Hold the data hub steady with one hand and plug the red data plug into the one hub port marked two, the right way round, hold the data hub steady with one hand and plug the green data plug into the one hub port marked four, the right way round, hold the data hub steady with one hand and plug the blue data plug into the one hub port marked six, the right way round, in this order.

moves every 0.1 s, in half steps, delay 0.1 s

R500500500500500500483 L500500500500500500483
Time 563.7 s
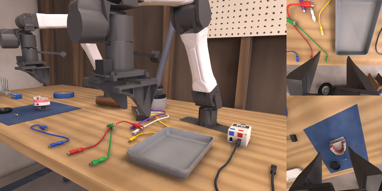C510 R393529470501600501570500429075 L498531364501600502570500429075

R524502484497488501500 L503500499500510500500
R563506459492468503465 L507498499500526500479
R597506441489452506500 L512498498498536499500
R610504434489448506460 L511496500498542499483
R612504436489448506467 L509494499498542499500
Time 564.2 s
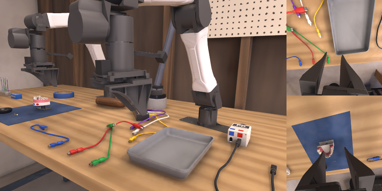C510 R409530459499600495587498450035 L499531364502600501553500415024

R612508441489448506500 L509494499498542499500
R611510443489448506500 L509494499498542499500
R612508441489448506500 L508494501498544499500
R612508441489448506500 L509494499498542499500
R617510439489446506500 L511494500498542499500
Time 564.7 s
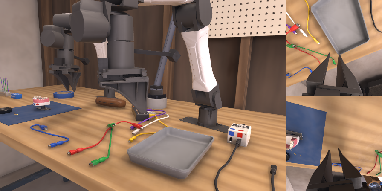C510 R434533445498599485599500488023 L501530364503600500523499403024

R615514438489446506500 L511494500498542499500
R613516433489446506500 L509494499498544499500
R611514432489446506500 L509494499496544498500
R611510432489448506500 L509494499496542498500
R614504431489448506500 L511494500498542499500
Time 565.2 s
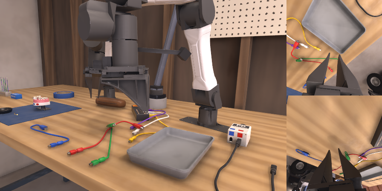C510 R462536429503597475594506533023 L503529364503600497487497401024

R614502431489448506500 L509494499498542499500
R612506430488446508500 L509494499498542499500
R605514436490446509500 L509494499498542499500
R594524442492452508500 L509496499498532499500
R579534453494462504500 L504498500498518499500
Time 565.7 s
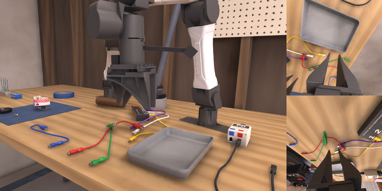C510 R489537411510594467571516569023 L506528364503600495453497412024

R568542462496470505500
R562548466496474505500 L500498500499502502500
R546540474497480503500
hold
R507508499
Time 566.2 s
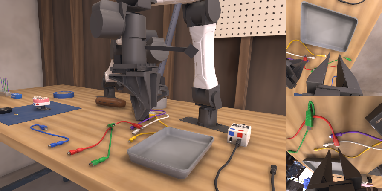C510 R503546402515593466553521582023 L506527363502600495450497414024

hold
R504504502
R502508501503496503500
R499518502506494507500
R498524504506494507500
R500524504
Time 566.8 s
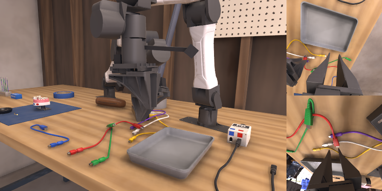C510 R503547402514594468551521584023 L506527363502600495450497414024

R500520504501498503500
R501520503
R498516504
R500510500
R502508501
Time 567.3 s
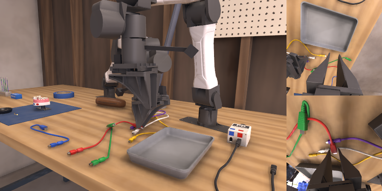C510 R503552403513594469550521584023 L506527363502600495450497414024

hold
hold
hold
R500508500500500500477
hold
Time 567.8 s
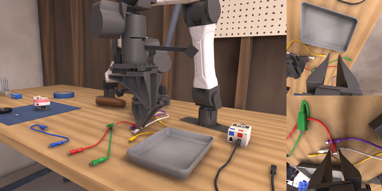C510 R503552403513594469550521584023 L506527363502600495450497414024

hold
hold
hold
R500502500
R501484503
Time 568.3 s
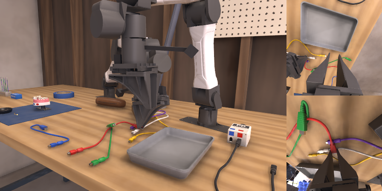C510 R503552403513594469550521584014 L506527363502600495450497414024

R502462505498498499500
R503452514489486495500
R506454526477474493500
R510456543470464489500
R514460549465458485500 L499500508502504501500
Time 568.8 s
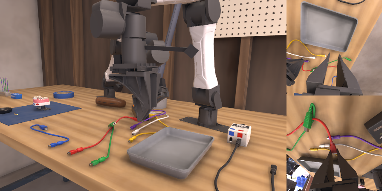C510 R504545407520590462541527587014 L506527363502600495450497414024

R513472557465456485500 L497500542508522508500
R510484563466456488500 L497500579514542513500
R510486565466456488500 L498498608519556517500
R508484562466456488500 L498498612519558517500
R510482563464454487500 L497500614521558517500
